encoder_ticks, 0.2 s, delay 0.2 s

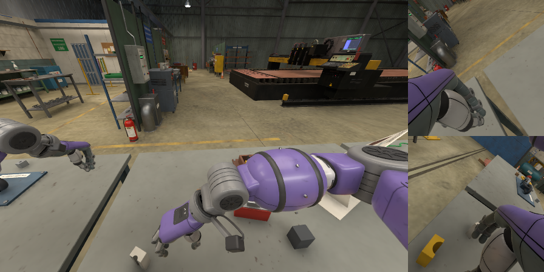R joints 102 36 -94 128 76 -50 2, 318 40 108, 0 0 -100, -2 100 0, 56, tips 15 11 124, 24 82 126, 6 82 125, -10 40 66. L joints 78 67 -46 94 66 -67 20, 560 380 169, 0 0 -100, -100 4 0, 0, tips 15 -44 124, 24 -53 126, 6 -51 125, -10 -41 60. Torso joints 459. Base. Head -5 31. Camera 164 -7 519, 85 -7 -51, -8 -100 0
3210,2458,975,3505,2907,1480,2073,56,15,11,124,24,82,126,6,82,125,-10,40,66,2932,2813,1525,3122,2794,1285,2274,0,15,-44,124,24,-53,126,6,-51,125,-10,-41,60,459,0,0,2048,1994,2400

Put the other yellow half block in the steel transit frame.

3210,2458,975,3496,2916,1482,2063,56,15,12,124,24,83,126,6,82,125,-10,41,65,2935,2804,1523,3110,2792,1283,2268,0,16,-47,123,23,-51,125,6,-49,124,-10,-42,60,459,-46,-1,2049,1994,2400
